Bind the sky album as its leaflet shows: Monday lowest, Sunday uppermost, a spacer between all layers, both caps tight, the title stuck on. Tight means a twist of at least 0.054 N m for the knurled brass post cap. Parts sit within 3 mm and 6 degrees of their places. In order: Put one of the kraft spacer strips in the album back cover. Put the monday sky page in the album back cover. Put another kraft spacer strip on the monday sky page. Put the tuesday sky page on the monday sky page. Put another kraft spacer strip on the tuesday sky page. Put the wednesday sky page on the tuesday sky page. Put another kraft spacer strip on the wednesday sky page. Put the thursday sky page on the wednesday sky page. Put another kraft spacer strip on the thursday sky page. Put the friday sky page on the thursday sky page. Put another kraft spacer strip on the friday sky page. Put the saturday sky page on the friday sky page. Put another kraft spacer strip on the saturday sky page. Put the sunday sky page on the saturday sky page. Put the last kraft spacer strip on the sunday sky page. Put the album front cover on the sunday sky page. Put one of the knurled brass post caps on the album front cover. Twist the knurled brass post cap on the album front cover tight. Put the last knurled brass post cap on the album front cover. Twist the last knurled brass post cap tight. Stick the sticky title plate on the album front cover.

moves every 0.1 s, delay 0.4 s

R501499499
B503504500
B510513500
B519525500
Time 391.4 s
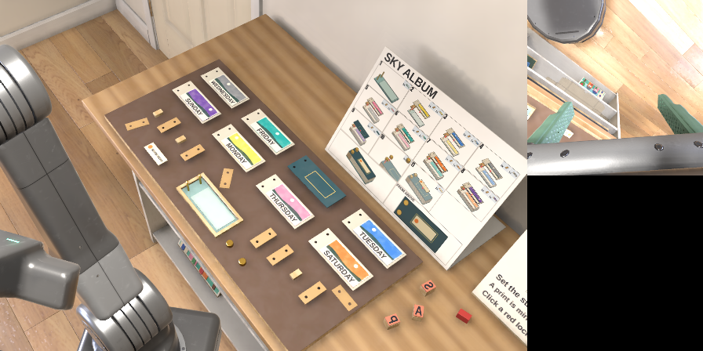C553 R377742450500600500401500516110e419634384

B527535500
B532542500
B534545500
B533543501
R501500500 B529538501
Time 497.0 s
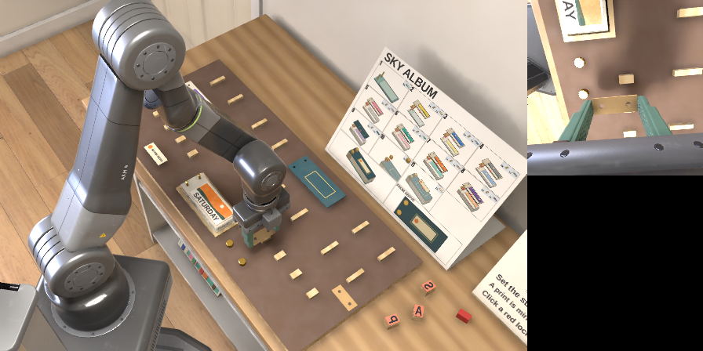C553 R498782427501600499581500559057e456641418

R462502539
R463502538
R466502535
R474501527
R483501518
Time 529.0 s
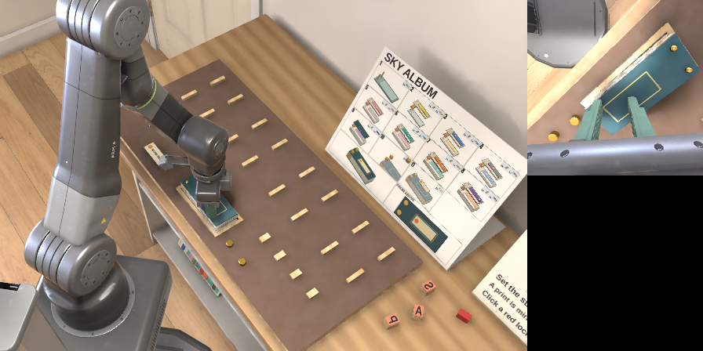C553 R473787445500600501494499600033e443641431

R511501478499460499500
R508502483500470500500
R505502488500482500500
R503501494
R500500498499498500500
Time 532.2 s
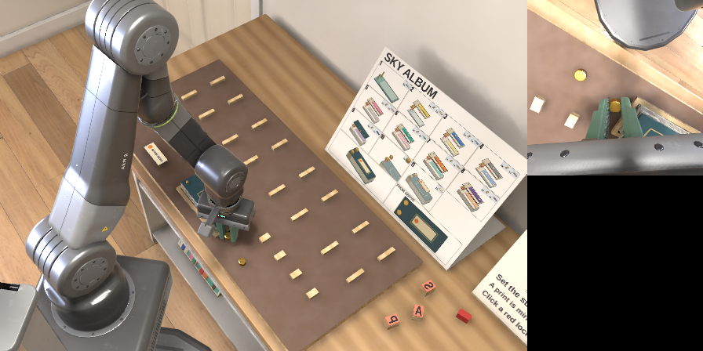C553 R481788430500600500402500518015e450641424

R489497521500455500500
R489498521501455500500
R489499521501456500500
R489499521500456500500
R488500521500456500500
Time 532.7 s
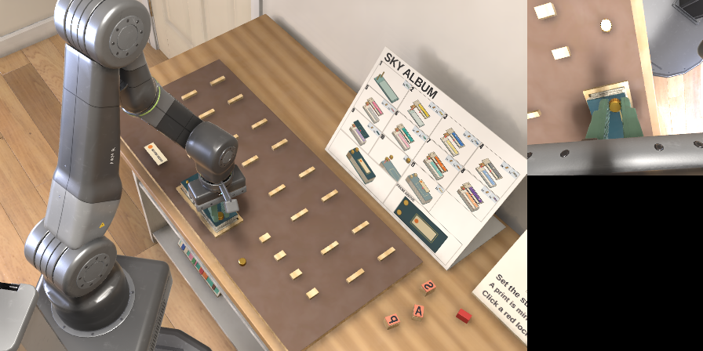C553 R476783440500600499420499439015e443639426

R489500522501456500500
R489500521501455500500
R489501521500455500500
R489501521500456500500
R489501520500458501500
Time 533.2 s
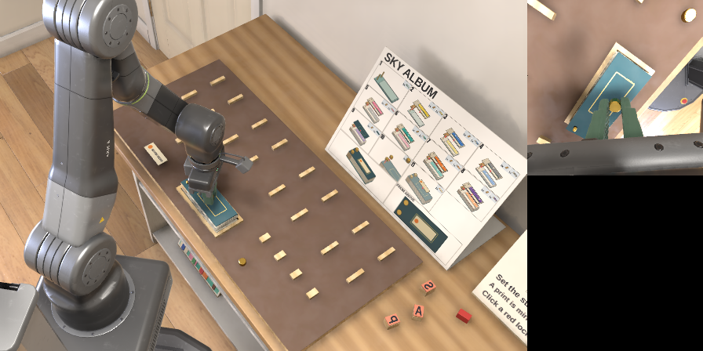C553 R470783451500600499484499401015e439640430

R490501518500462501500
R492501515500472500500
R494500511501482500500
R497500506501491500500
R499500501
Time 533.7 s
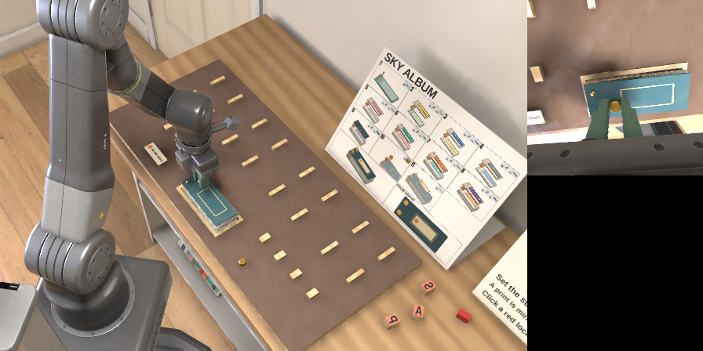C553 R464784464500600499567499426015e434642436

hold
hold
R501500501
R502501503
R502503503
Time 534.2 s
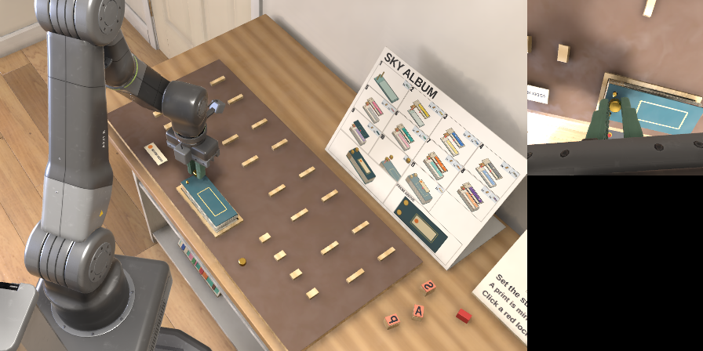C553 R462784468500600500583500444015e433642438

R502503502
R501503501
R500503500
R499503499
R499503499
R500502499
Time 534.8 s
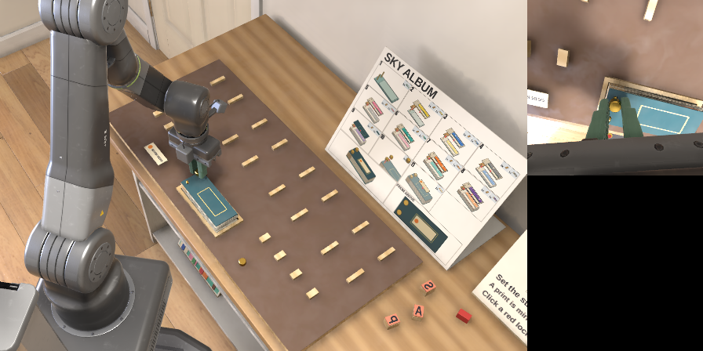C553 R463785469500600500583500444015e434643439

R500502499
hold
hold
R500501499500523500500
R500501499500546500500
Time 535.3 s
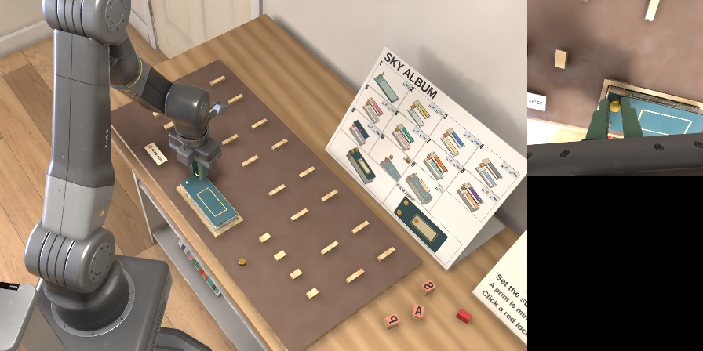C553 R463787469500600500583500444015e435645441

R500501499500555500500
R500501499500556500500
R500501499500556500500
R500501499500555500500
R500501499500555500500
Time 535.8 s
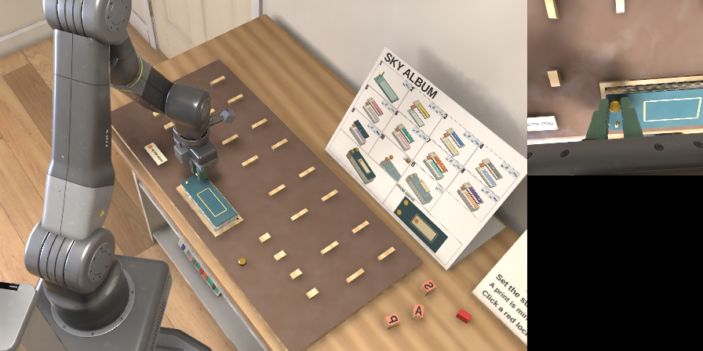C553 R463787469500600500542500409015e435645441

R499501499500556500500
R499501499500556500500
R499501499500556500500
R500501499500556501500
R500501499500556501500
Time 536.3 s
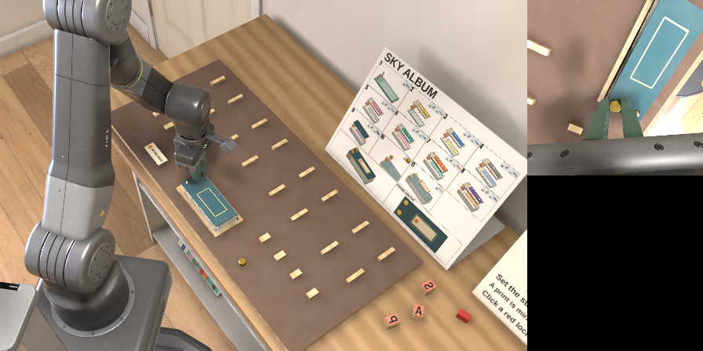C553 R463787469500600500444500417015e435645441

R499501499500556500500
R499501499500556500500
R499501499500556500500
R499501499500556501500
R499501499500556501500
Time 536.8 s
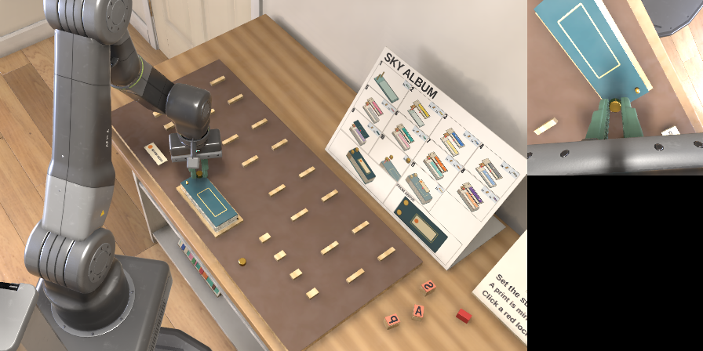C553 R463787469500600500400500496015e435645441

R499501499500556500500
R499501499500555500500
R499501499500555501500
R499501499500556501500
R499501499500556500500
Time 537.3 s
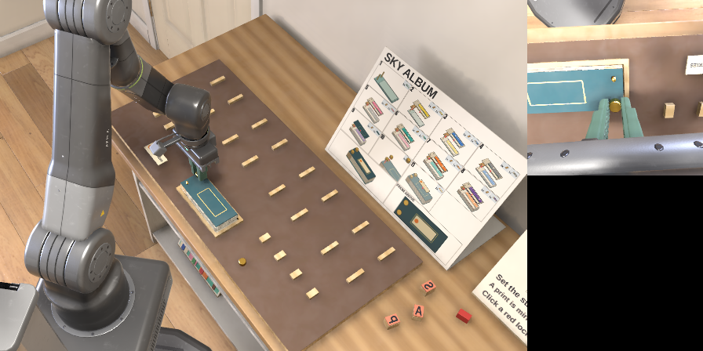C553 R463787469500600500455500589015e435645441

R499501499500556500500
R499501499500556500500
R499501500500556500500
R499501500500556500500
R499501500500556500500
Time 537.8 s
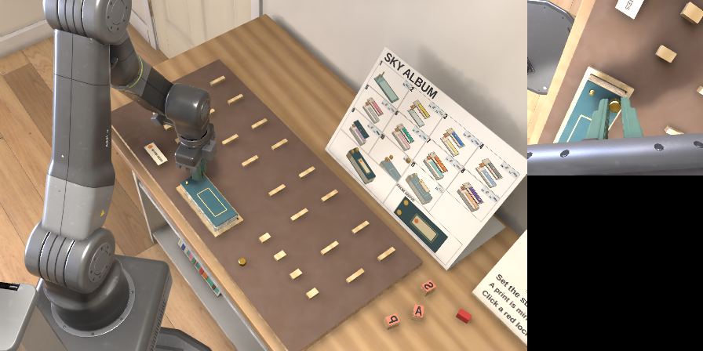C553 R463787469500600500545500590015e435645441

R500501500500552500510
R500501499500533500507
hold
hold
hold
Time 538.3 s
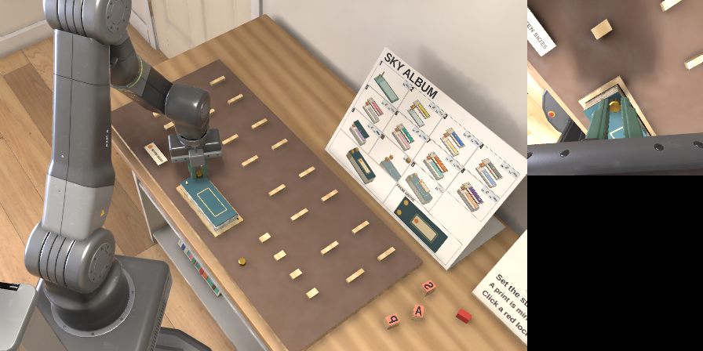C553 R463787469500600500600500499015e435645442

R499499500
R499499500500497500500
R500499500501477500500
R500499499501456500500
R499499499500447500500
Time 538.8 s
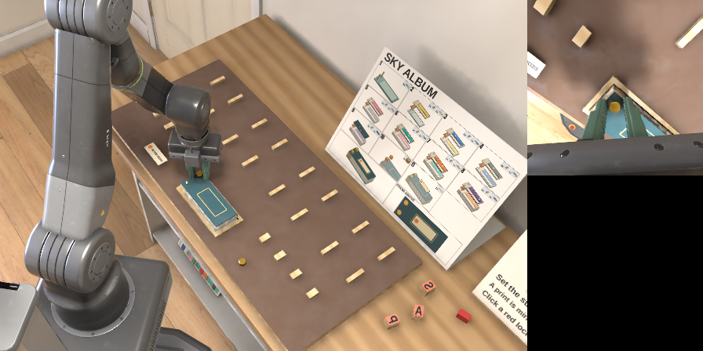C553 R463788469500600499599500488022e435645442

R499500499500445500500
R500500499500445500500
R500499499500445500500
R499499500500445500500
R499499500500445500500
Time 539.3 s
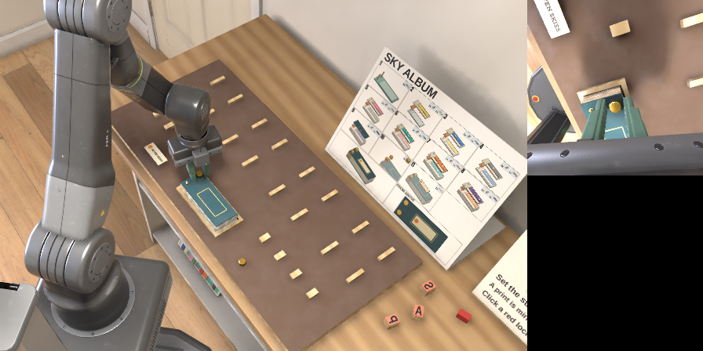C553 R463787469500600500587500550022e435645441

R500500499500445500500
R500500499500445500500
R500499499500445500500
R499499499500445500500
R499499499500445500500
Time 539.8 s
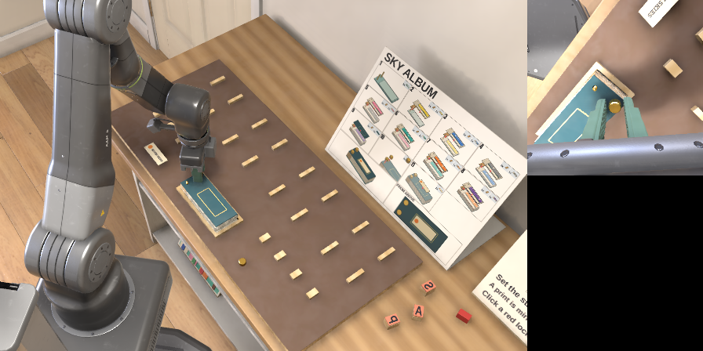C553 R463787469500600500501500600022e435645442

R500500500500444500500
R500500500501444500500
R500499499501445500500
R499499499500445500500
R499499499500445500500
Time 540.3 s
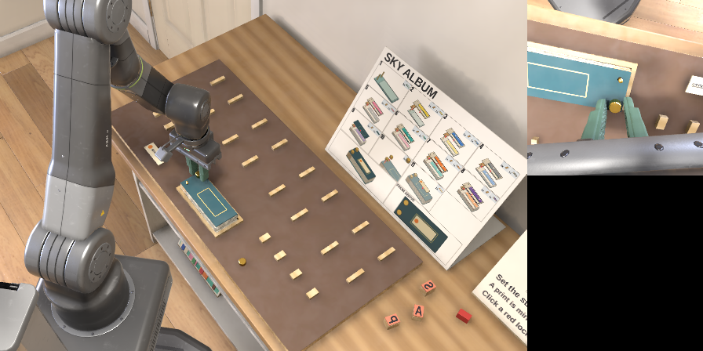C553 R463787469500600500409500542022e435645442

R500499499500445499500
R500499499500445499500
R499500500500445500500
R500500500500445500500
R500499499500445500500
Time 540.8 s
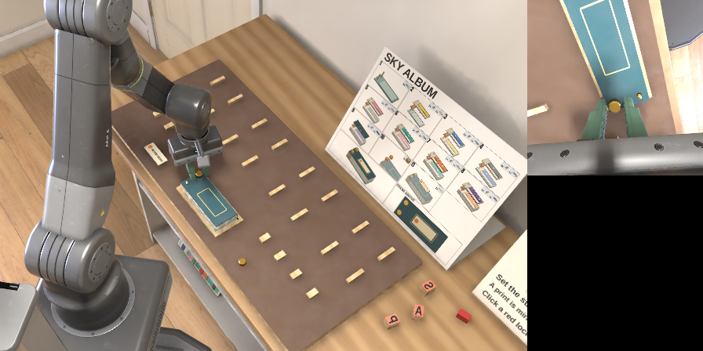C553 R463787469500600500417500444022e435645441

R499499499500445500500
R499499499500445500500
R500500499501445500500
R500500499501445500500
R500499499500448500487
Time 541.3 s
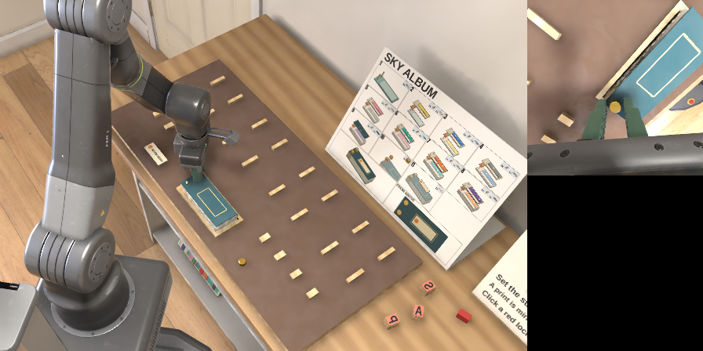C553 R463787469500600499506499400022e435645441

R499499500500467500500
hold
hold
R500499499500500500500
hold
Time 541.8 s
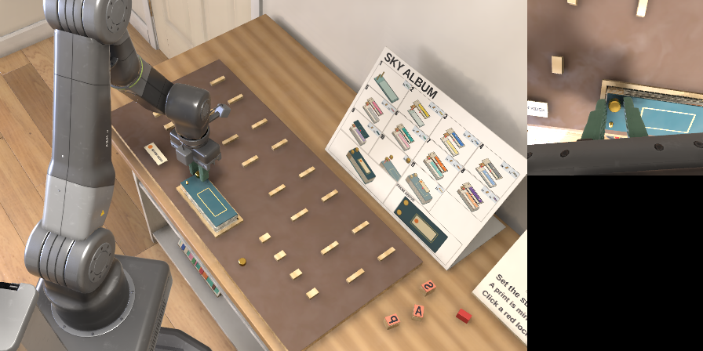C553 R463787469500600500581500441022e435645441

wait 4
R500500499500523500500
R500500499500546500500
R499499499500555500500
R499499499500555500500
R500500499500555500500
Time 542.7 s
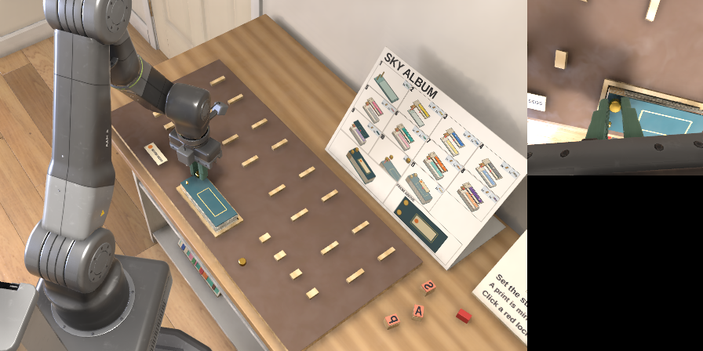C553 R463787469500600500581500441015e435645441

R500500499500555500500
R500499499500555500500
R499499499500555500500
R499500499500555500500
R500500500500555500500
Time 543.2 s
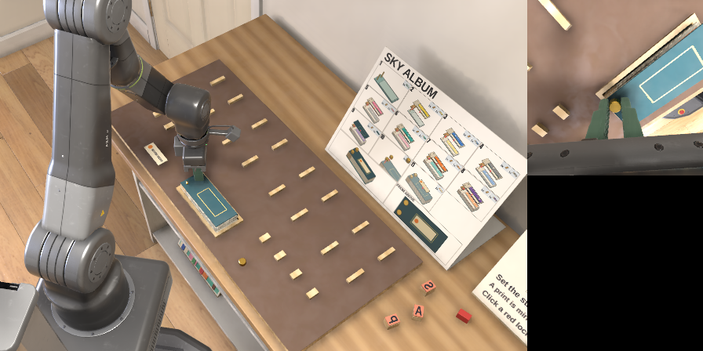C553 R463787469500600500481500402015e435645441

R500499500500556500500
R500499500500556500500
R499500499500555500500
R499500499500555500500
R499499499500555501500
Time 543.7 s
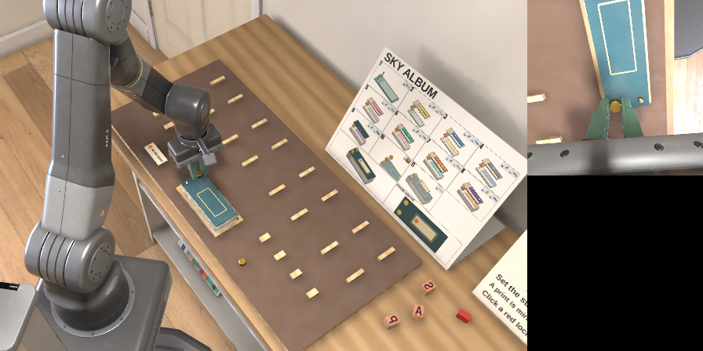C553 R463787469500600500406500466015e435645441

R499499499500555501500
R500500499500555500500
R500500499500555500500
R500499499500555500500
R500499499500555500500
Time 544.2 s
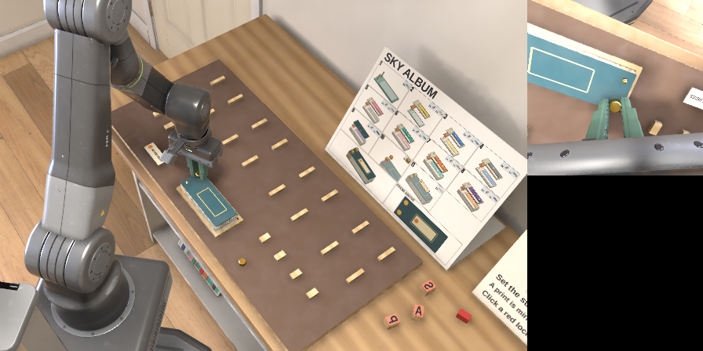C553 R463787469500600500417500556015e435645441

R499500499500555500500
R499500499500556500500
R499499499500556500500
R499499499500555500500
R500500500500555500500
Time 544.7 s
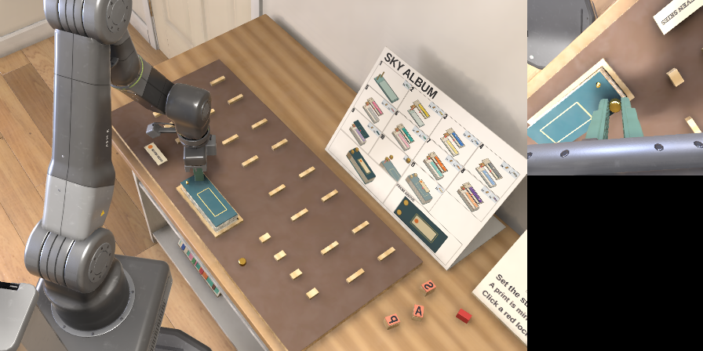C553 R463787469500600500505500600015e435645441

R500500500500555500500
R500499499500555500500
R500499499500551499510
R500500499500532499507
R499500499500512500500
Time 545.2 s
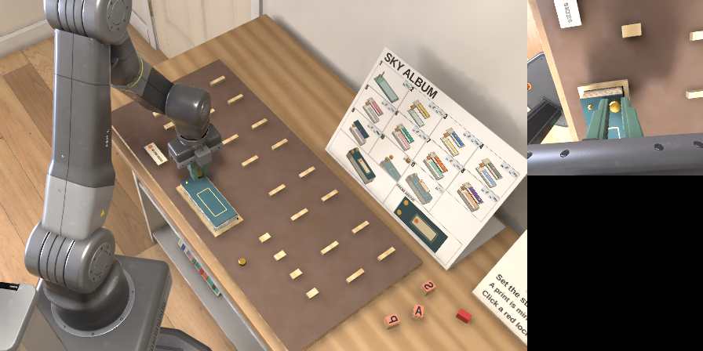C553 R463787469500600500589500546015e435645441

hold
hold
hold
R500499500500496500500
R500499500500477500500
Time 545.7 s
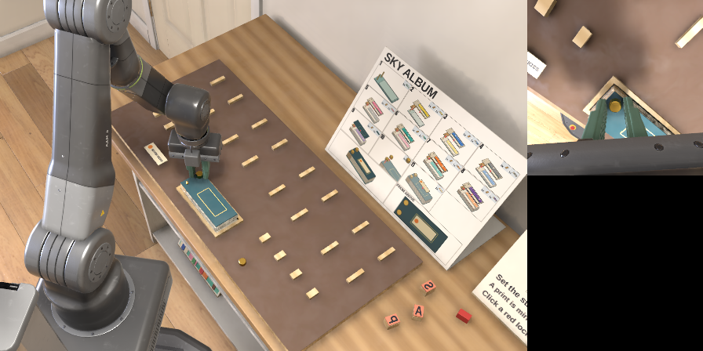C553 R463787469500600500599500487025e435645442

R500499499500456500500
R499499499500446500500
R499500499501445500500
R499500500501445500500
R500499499500445500500
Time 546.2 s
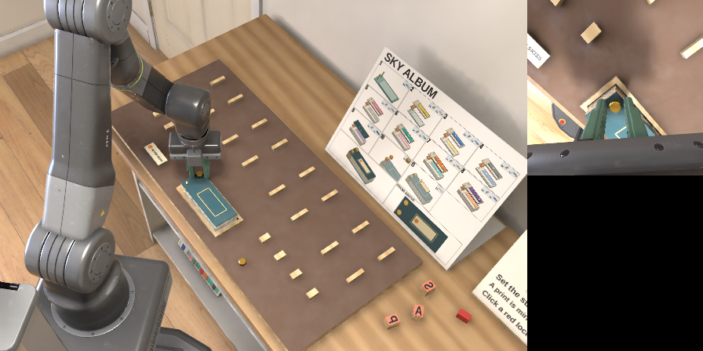C553 R463787469500600500598500521022e435645441

R500499499500445500500
R500499499500445500500
R500500500500445500500
R499500500500445500500
R499500499500445500500
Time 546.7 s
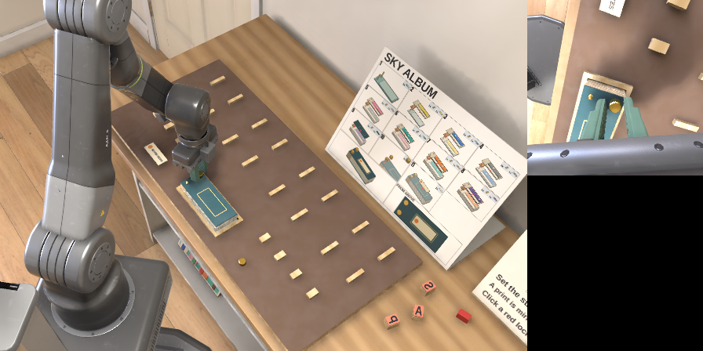C553 R463787469500600500532500595022e435645441

R499499499500445500500
R500499499500445500500
R500499499500444500500
R500500499501444500500
R500500500501445500500
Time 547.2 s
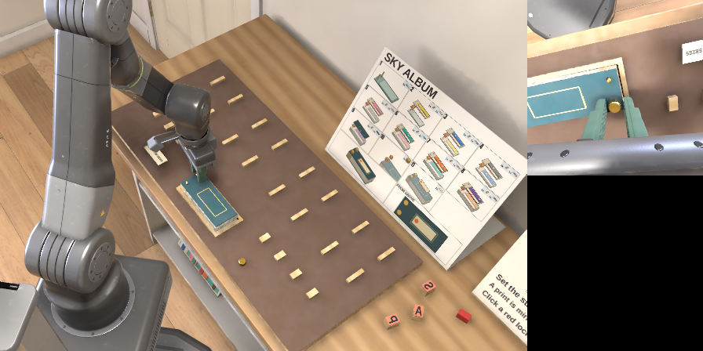C553 R463787469500600500435500576022e435645441

R500499499500445499500
R499499499500445499500
R499499499500445500500
R500500500500445500500
R500500500500445500500
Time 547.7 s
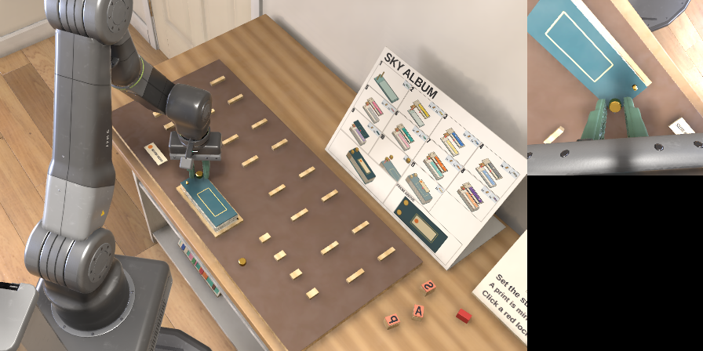C553 R463787469499600500400499492022e436645441

R499499499500445500500
R499499499500445500500
R500500499500445500500
R500500499501445500500
R500499499501445500500
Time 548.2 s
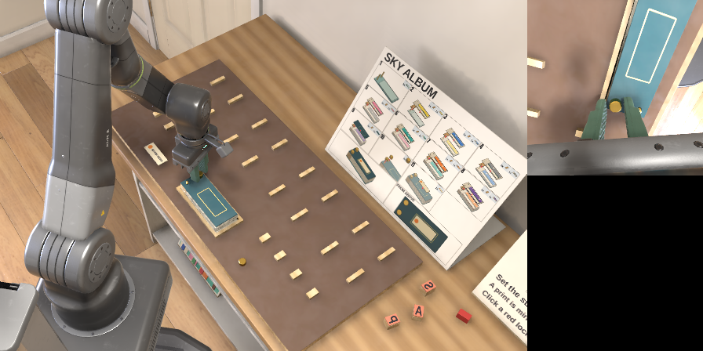C553 R463787469500600500456499410022e435645442

R499499499500445500500
R499499500500448500487
R500500500500467500500
hold
hold
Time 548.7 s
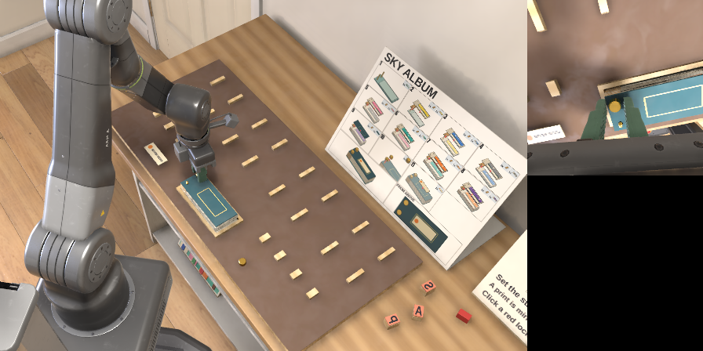C553 R463787469500600500555500416022e435645441

hold
hold
hold
hold
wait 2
R499499499501523500500
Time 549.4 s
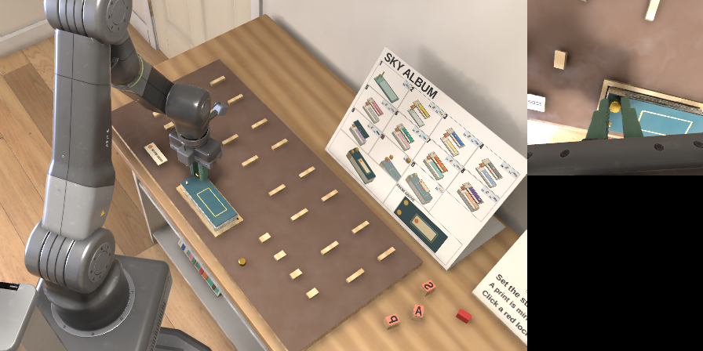C553 R463787469500600499583500444015e435645442

R499499499500546500500
R499499499500554500500
R500500499500555500500
R500499499500555500500
R500499500500555500500
R499499500500555500500
R499499499500555500500
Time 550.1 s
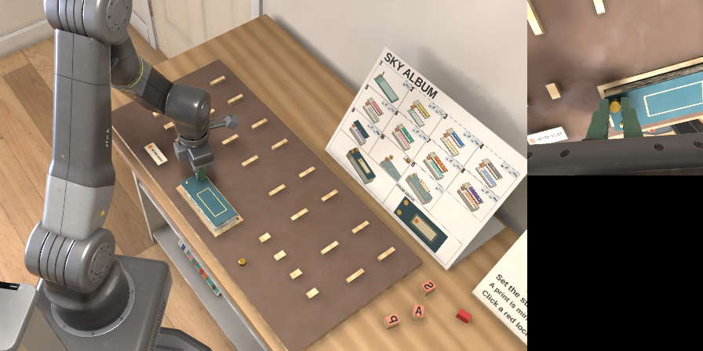C553 R463787469500600500532500405015e435645442

R499499499500555500500
R500499499500555500500
R500499499500555500500
R499499499500556500500
R499500499500556500500
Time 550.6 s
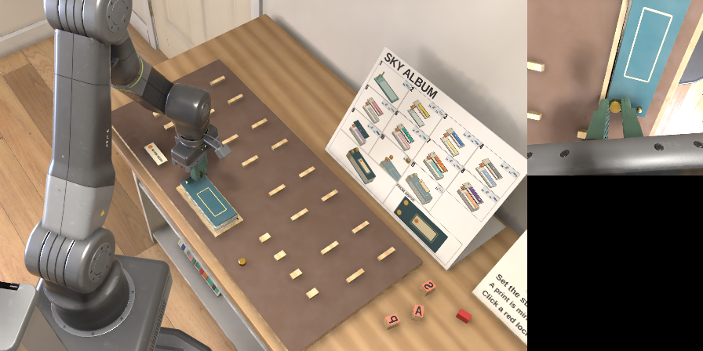C553 R463787469500600500428500431015e435645441

R500500499500555500500
R500499499500555501500
R500499499500555501500
R499499499500555500500
R499499500500555500500
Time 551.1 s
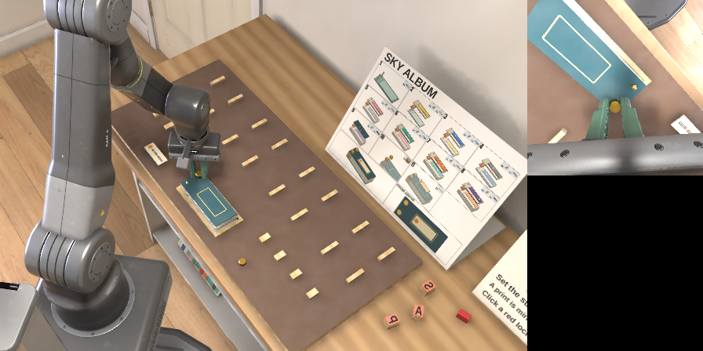C553 R463787469500600500404500527015e435645442

R499499500500555500500
R500499499500555500500
R500500499500555500500
R500499499500556500500
R499499499500556500500
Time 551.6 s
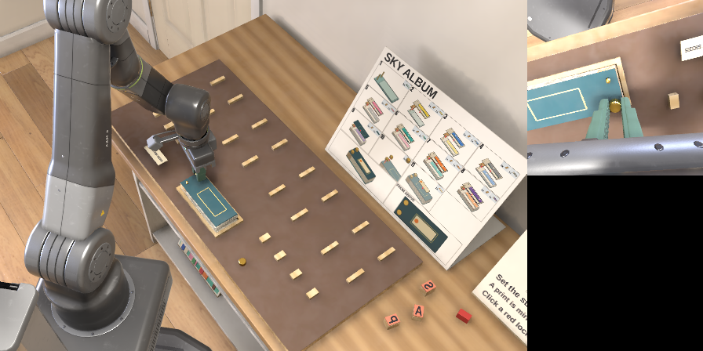C553 R463787469500600500475500597015e435645442

R499499499500555500500
R500499499500555500500
R500499499500555500500
R499499499500555500500
R499500499500551500510
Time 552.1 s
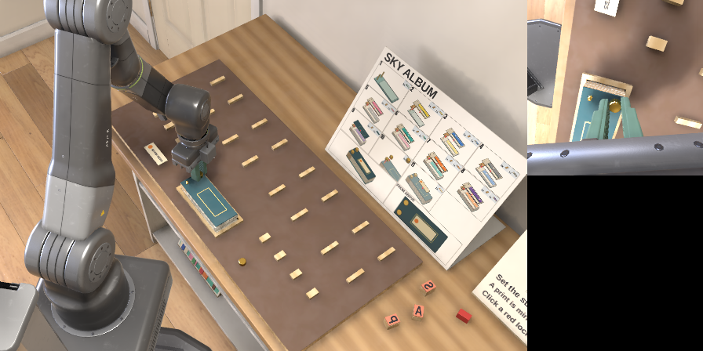C553 R463787469500600500570500571015e435645442

R500499500500532500507
R500499500500512500500
hold
R499500499500497500500
R499500499500480500500
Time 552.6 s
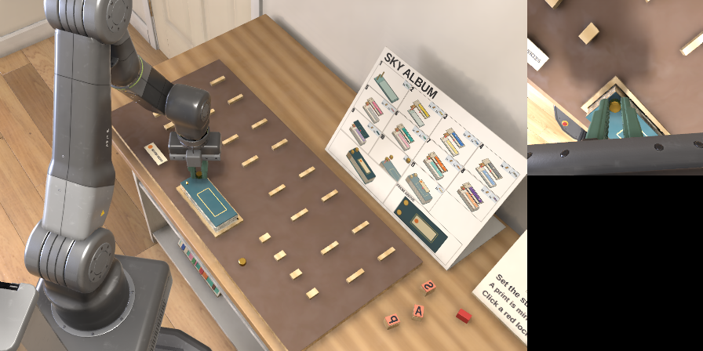C553 R463787469500600500599500490023e435645442

R500499499500463500500
R500499499500455500500
R500499499501454500500
R499500499501454500500
R499500499500454500500
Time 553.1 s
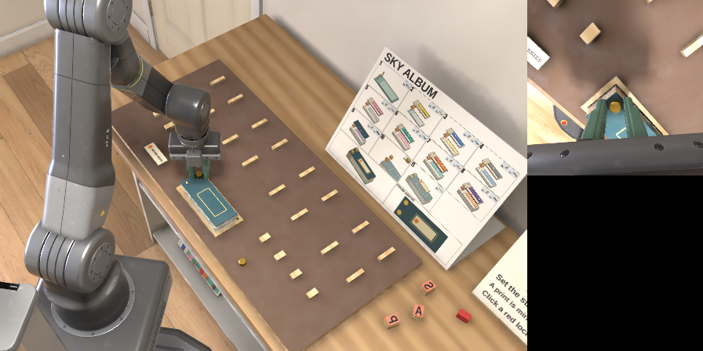C553 R463787469500600500599500516022e435645442

R499500500500454500500
R500499500500454500500
R500499499500454499500
R500499499500454500500
R499499499500454500500
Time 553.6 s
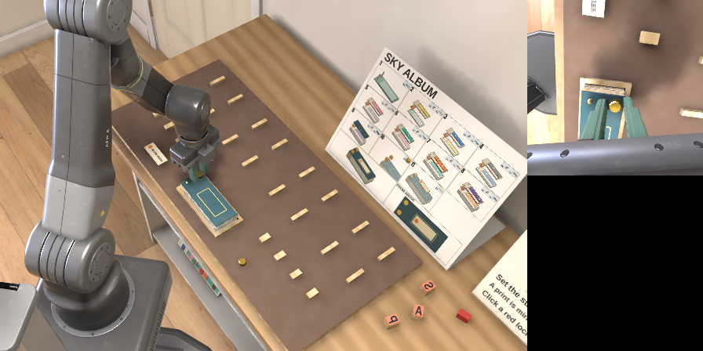C553 R463788469500600500559500581022e435645442

R500500499500457500487
R499500499500473500500
hold
hold
R500499500
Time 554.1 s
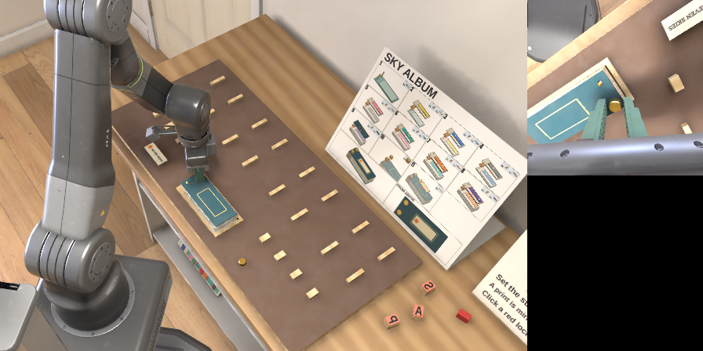C553 R463787469500600500470500595022e435645442

hold
hold
hold
hold
hold
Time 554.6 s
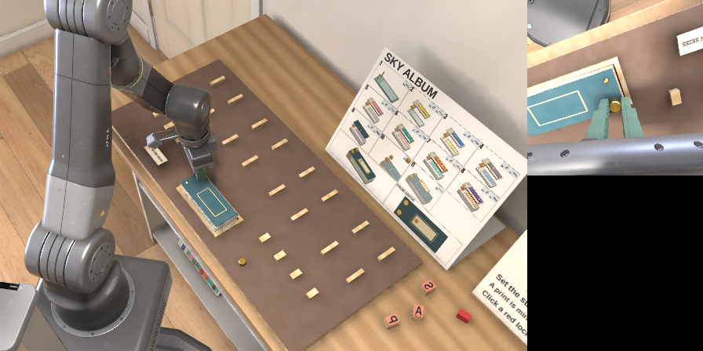C553 R463788469500600500462500593015e435645442

R499499499500519500500
R499499499500538500500
R500499499500545500500
R500499499500546500500
R499499499500546500500
R499499499500546500500
R500499499500546500500
R500499499500546500500
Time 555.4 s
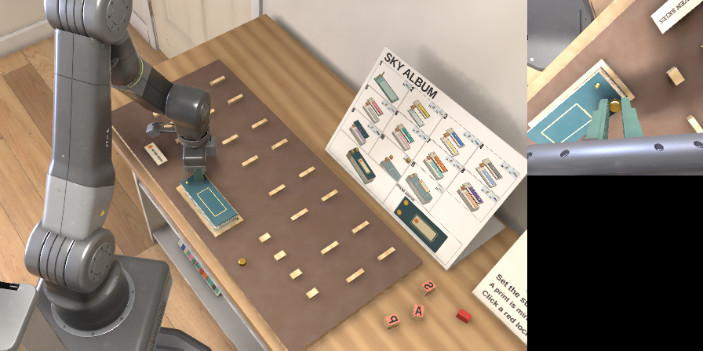C553 R463788469500600500506500600015e435645442

R499499499500546500500
R499499499500546500500
R499499499500547500500
R500499499500544500500
R499500499500527500500
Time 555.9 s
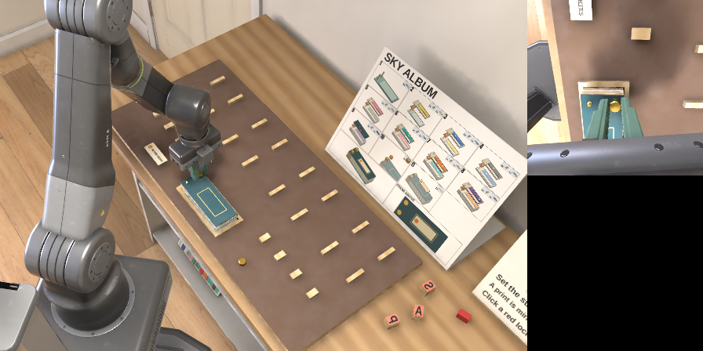C553 R463788469500600500585500553015e435645442

R499500499500510500500
hold
hold
R499499499500500500510
R499499499500500500507
